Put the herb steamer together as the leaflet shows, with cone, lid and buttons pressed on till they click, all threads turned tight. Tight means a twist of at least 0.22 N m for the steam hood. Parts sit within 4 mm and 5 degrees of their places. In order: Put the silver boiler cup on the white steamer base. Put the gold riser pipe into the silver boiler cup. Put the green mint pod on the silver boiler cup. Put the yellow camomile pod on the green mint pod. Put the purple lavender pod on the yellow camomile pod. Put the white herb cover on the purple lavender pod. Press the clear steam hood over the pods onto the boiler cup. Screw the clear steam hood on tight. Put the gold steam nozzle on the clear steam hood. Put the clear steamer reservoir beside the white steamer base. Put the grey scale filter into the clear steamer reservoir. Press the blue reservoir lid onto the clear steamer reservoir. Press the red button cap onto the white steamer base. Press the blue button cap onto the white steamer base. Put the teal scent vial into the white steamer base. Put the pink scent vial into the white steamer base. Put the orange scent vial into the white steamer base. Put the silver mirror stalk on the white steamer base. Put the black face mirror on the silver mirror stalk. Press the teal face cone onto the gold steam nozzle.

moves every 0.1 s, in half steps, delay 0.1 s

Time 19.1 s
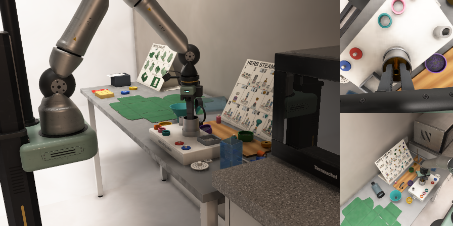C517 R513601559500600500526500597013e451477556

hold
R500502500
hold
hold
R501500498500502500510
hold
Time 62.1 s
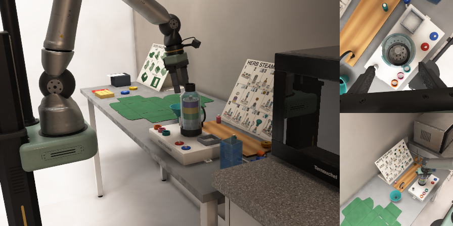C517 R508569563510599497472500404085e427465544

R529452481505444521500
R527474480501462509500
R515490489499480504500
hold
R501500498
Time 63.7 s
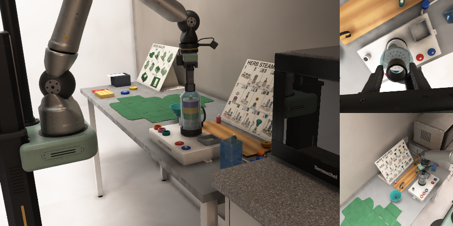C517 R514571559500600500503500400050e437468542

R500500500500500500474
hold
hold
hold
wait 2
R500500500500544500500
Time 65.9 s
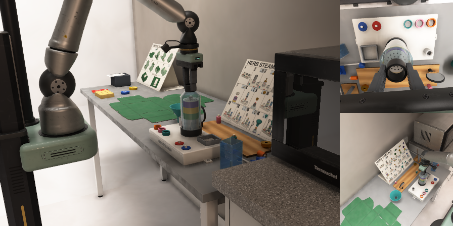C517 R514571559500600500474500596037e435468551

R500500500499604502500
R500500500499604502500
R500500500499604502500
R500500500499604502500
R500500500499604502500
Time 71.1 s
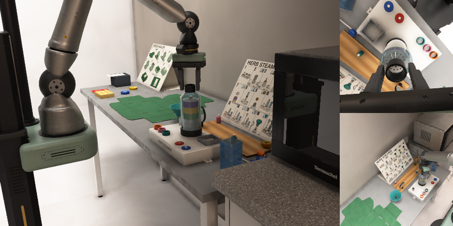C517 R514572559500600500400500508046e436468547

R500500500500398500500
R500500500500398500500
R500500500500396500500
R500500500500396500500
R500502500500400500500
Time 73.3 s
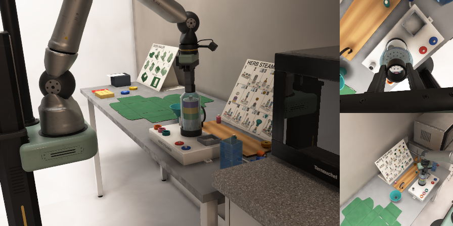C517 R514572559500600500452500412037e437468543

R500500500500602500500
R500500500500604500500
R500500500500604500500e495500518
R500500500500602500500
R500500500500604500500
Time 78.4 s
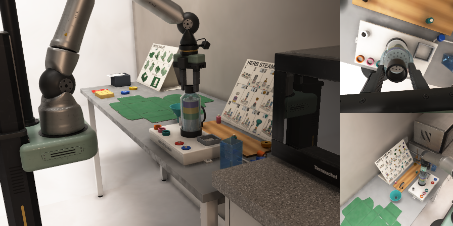C517 R514572559500600500572500431046e434471564

R500500500500502500478
hold
hold
hold
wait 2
R500500500500532500500
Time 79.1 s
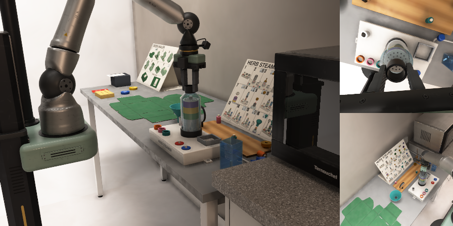C517 R514572559500600500572500430037e434471564

R500500500500564500500
R500500500500574500500
R498500499500566500500
R500500500499550502500
R500500500499536502500
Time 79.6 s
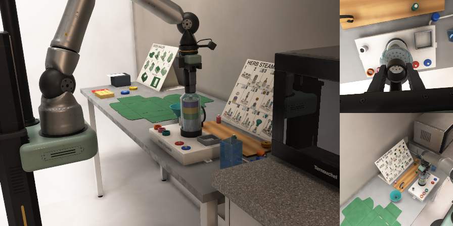C517 R514572559500600500526500403038e434472568

R500500500500520500500
hold
hold
R500500500500504500510
R500500500500504500508
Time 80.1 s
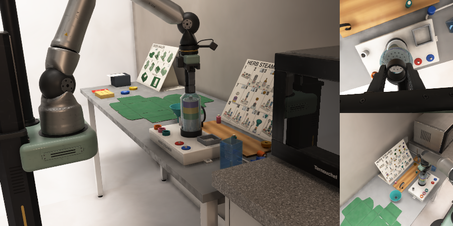C517 R514572559500600500518500402047e434472569

R500500500500502500500
hold
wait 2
R500476500500500500506
R504456501
R519468505500496500500
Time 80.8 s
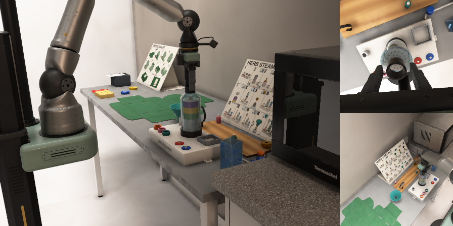C517 R514568559500600500517500401051e432471567

R541496510500490500500
R563524514500480500500
R575542516500470500500
R579548518500464500500
R573548516500462500500
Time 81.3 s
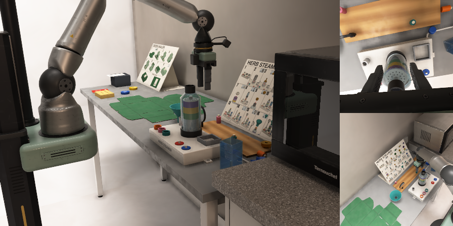C517 R531574563499600500538500408051e448480573

R567546509501462498500
R565546504501462498500
R563546497501462498500
R561546492500462500500
R560544485500464500500
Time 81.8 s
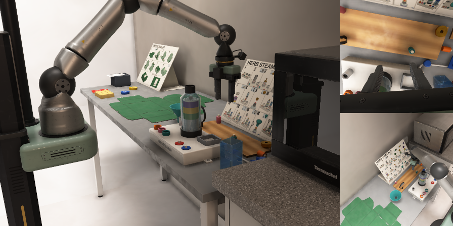C517 R549586563499600500569500427051e466494573

R557544479501464498500
R556544472501462498500
R555544468501462498500
R556544462501462498500
R555546453500464500500
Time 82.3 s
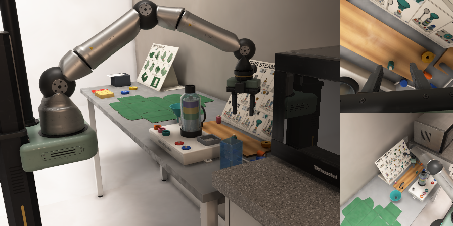C517 R564599555500600500590500456051e480508565

R557550447500464500500
R559552448503466499500
R550544455501474498500
R537534465500484500500
R522518483
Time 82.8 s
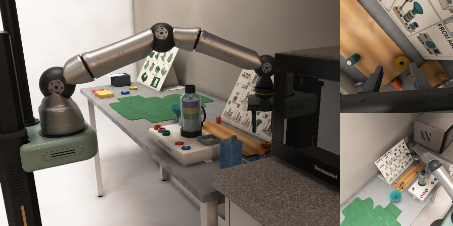C517 R578611543499600500598501482051e492527553

hold
hold
hold
R498522499
R498540499
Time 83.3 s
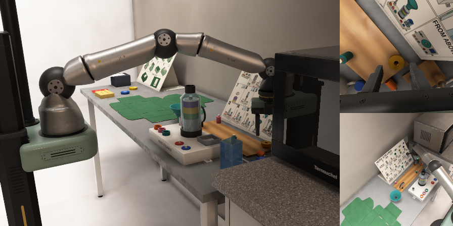C517 R579613542499600500598501482051e493530552

R500542500
R500530500
R500516500
R500506500
hold
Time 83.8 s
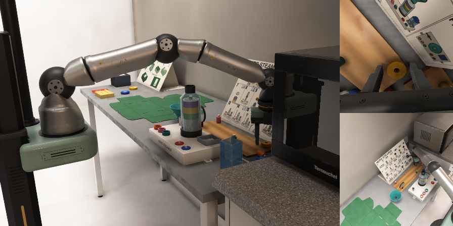C517 R579620542499600500598501482051e494533552

hold
R500498500501500498472
hold
hold
hold
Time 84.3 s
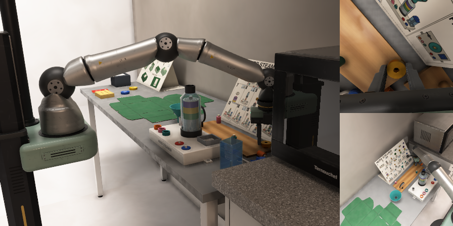C517 R579620542500600500598500482036e494532552

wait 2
R496480500
R487458499
R468440500
R451432500
R440426500
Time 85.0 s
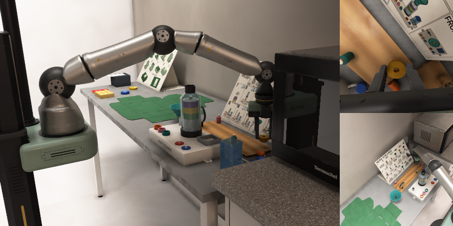C517 R574611542501600501598500482036e488518555

R434426498
R432426499
R432424499
R430424498
R430426498
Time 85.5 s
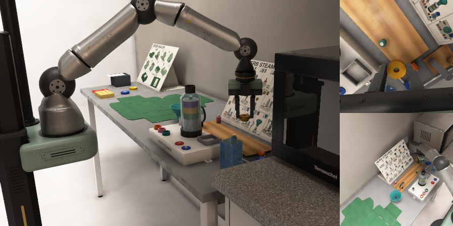C517 R556590542501600500598499482036e471494557

R432426499
R431426501
R428428508
R426434514
R427444523
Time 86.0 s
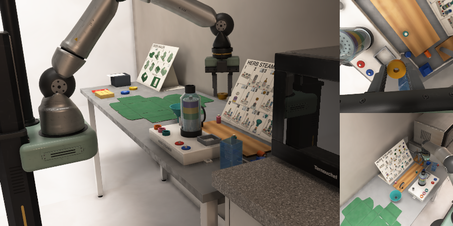C517 R536570543501600501598499482036e450476556

R428454536
R431470550
R436486559
R449498553
R463504541
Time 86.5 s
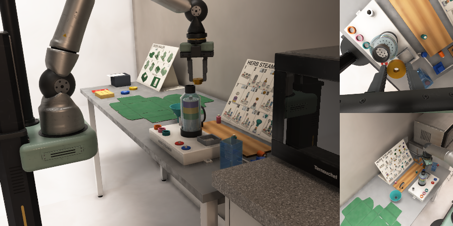C517 R517562555501600500598499482036e433468555

R481504522
hold
hold
hold
R501506498
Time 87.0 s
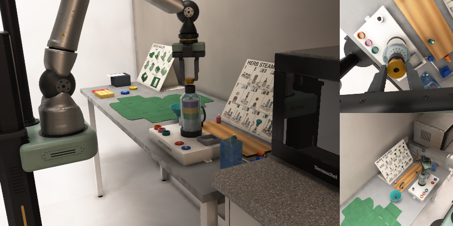C517 R514563559500600500598500482036e431467555

R503512499
R502518501
R500522500
R498516499
hold
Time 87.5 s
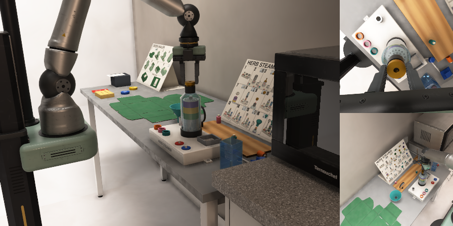C517 R514567559500600500598500482036e433468556

hold
R500500500
hold
hold
hold
R500500500500500500510
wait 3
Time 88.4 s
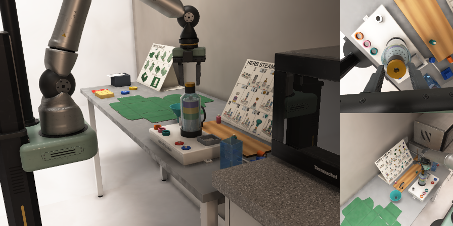C517 R514567559500600500598500482046e433468556

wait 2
R500478500500498500520
R501458496
R506470479503492499500
R515496461503482499500
R521516440504468500500
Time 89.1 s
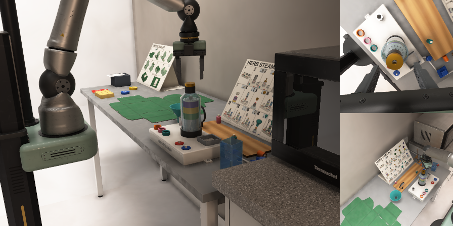C517 R515562555501600502599500489066e432467554

R526526422506458500500
R530530413508450501500
R530532411508444501500
R528532410507444503500
R528532410507444503500
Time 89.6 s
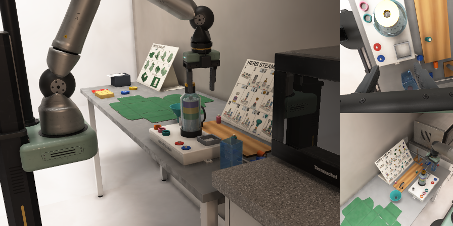C517 R523570531496600508593500536066e446473547

R531538414507448503500
R534544417506456502500
R540552425504472501500
R544558436500488500500
R548566448500496500500
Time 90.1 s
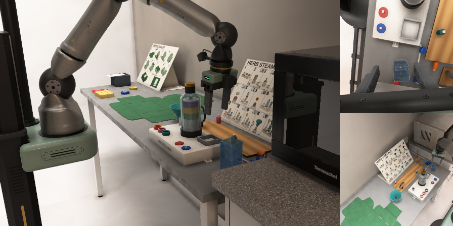C517 R533583510491599511576500565066e464485537

R548570461
R541562473
R529546486
R517524496
hold
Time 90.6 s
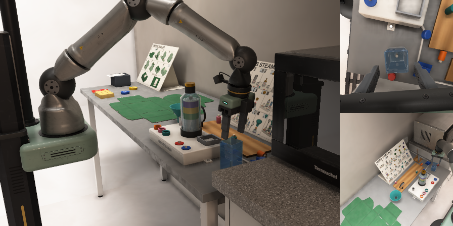C517 R542597503491599511576500565066e476497532

R500500500
hold
R499504502
R494526504500502500500
R491550507500504500500
R493552508498504499500
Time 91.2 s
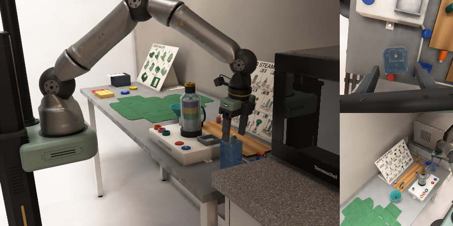C517 R542601504491599511577500564066e477499532

R493540506
R497522503
hold
hold
hold
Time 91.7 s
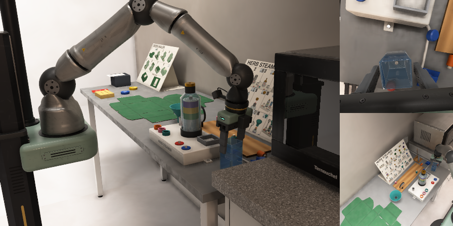C517 R541608505492599511577500563066e478500533

R500500500500500500473
hold
hold
hold
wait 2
R500476500
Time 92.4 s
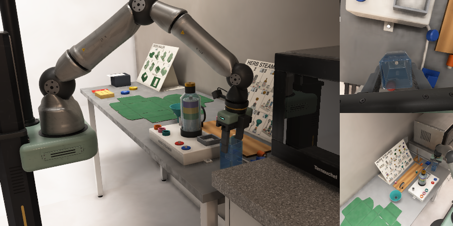C517 R541608505492599511577500563051e478500533

R499452504500502500500
R492438514500506500500
R489436528500510500500
R483442543502514501500
R478456556499516502500
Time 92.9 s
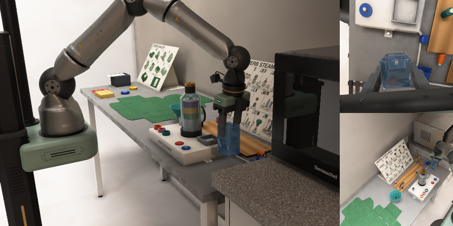C517 R538593510493599511582499557051e471491537

R472472571499516502500
R468482582500518500500
R466490581500518500500
R468498578500514500500
R475506563500510500500
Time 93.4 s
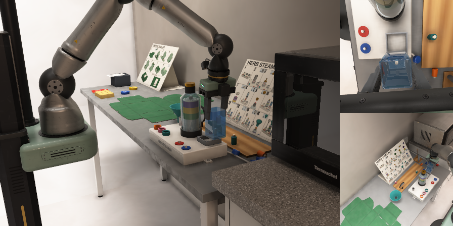C517 R530589532494599512590500544051e460482548

R483512545
R491508522502502501500
hold
hold
R500500500
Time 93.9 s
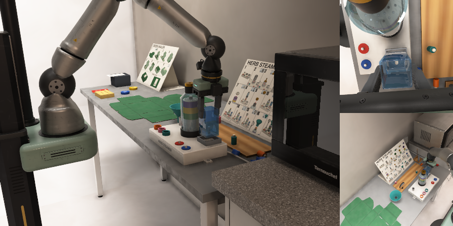C517 R528590538494599513591500541051e459481550

R500502500
R500506500
R501512498
R501516498
R500518500
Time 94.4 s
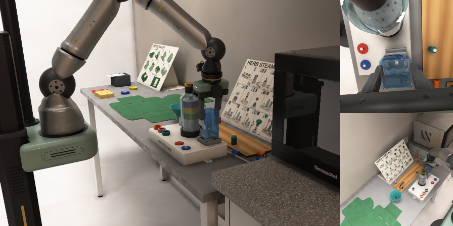C517 R528593537494599513591500541051e460482550

R500522500
R500522500
R500514500
hold
hold
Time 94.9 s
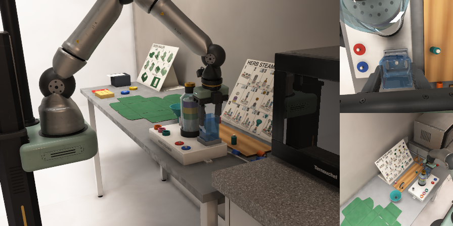C517 R528597537494599513591500541051e462483550

R500500500500500500510
hold
hold
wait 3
R498474499
R496448500498500499500
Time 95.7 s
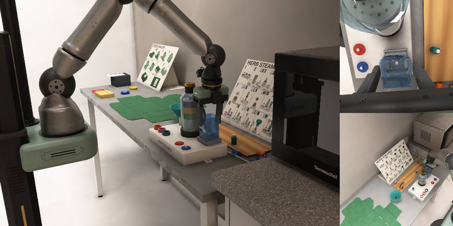C517 R527596537494599513591500541061e461482550

R496442499496500499500
R505454498496500499500
R533472493494500498500
R560488489494500498500
R584504488493500497500
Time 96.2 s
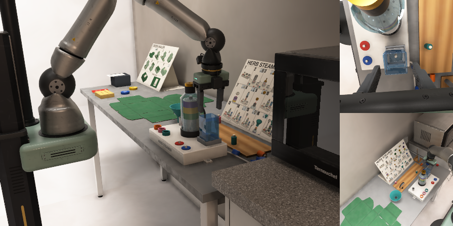C517 R532584536496600509591500541061e460482551

R596512484489500496500
R601518483487500495500
R603520484490500494500
R603520482490500494500
R603520482490500494500
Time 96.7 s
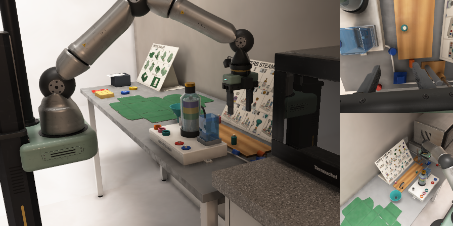C517 R558588532500600499591501541061e478500551

R603520484490500494500
R596518484490500494500
R580516486493500495500
R559512491497500497500
R532506495
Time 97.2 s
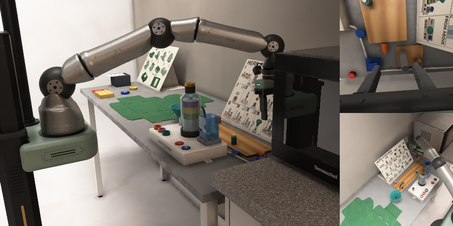C517 R583592528503600491591501541061e493528544

hold
hold
hold
R501524496500500500472
R500544494
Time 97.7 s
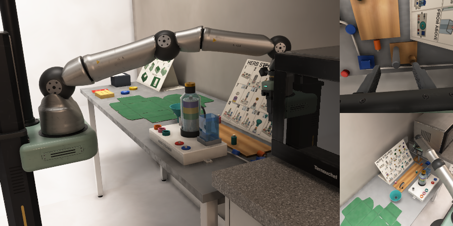C517 R586593527504599491591500541061e494531544

R502546494
R501534496
R501520496
hold
hold
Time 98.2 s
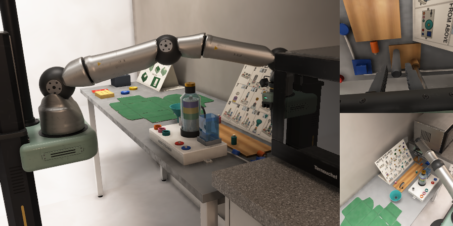C517 R586602526504599491591500541033e495534543

R499500502501500498475
hold
R500498500
hold
hold
hold
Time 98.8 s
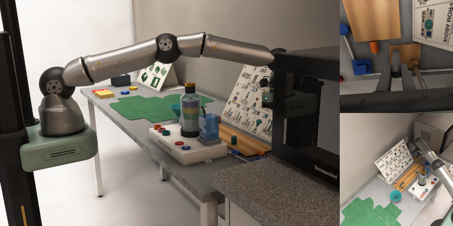C517 R586602526505599491591499541017e494532544

R500474500
R497448501
R482436502
R467436502
R449426504
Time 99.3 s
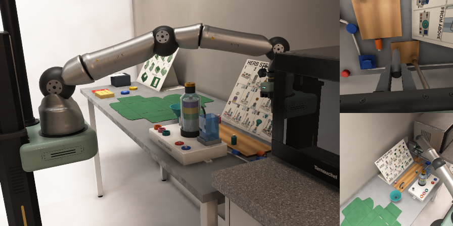C517 R582590527505599491591499541017e490521546

R437422503
R424422507499500502500
R419430509
R412442515e424412530
R405454517
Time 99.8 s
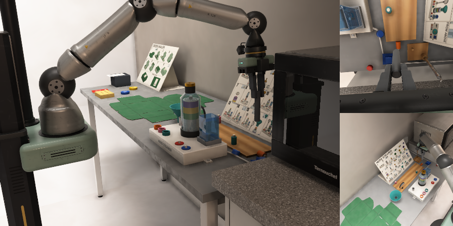C517 R562570529505599491591499541017e472493553

R400470521
R399482523
R400490525
R404498525
R427510517
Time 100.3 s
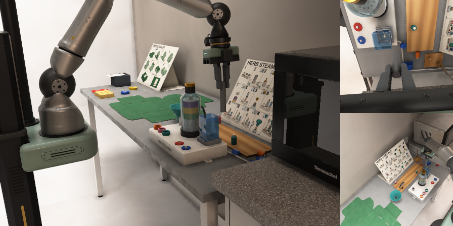C517 R534566535505599491591499541017e448475556

R455524510
R480548507
R494566504
R500568500
R501558498
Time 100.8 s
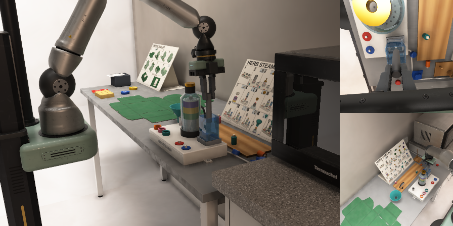C517 R528579537504599491591500541017e448476558

R500532500
hold
hold
R500506500
R502514501
